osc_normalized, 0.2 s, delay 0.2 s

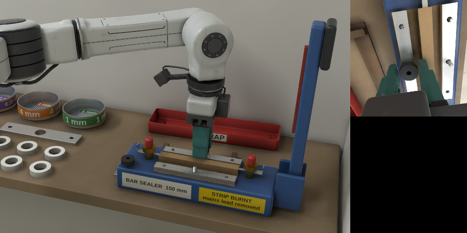R 784 -394 78, 0 0 -100, -99 14 0, 31. Camera -92 -416 618, 88 8 -48, 10 -99 3

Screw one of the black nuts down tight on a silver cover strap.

[0.003, 0.001, -0.001, 0.000, -0.001, 0.651, 0.34]
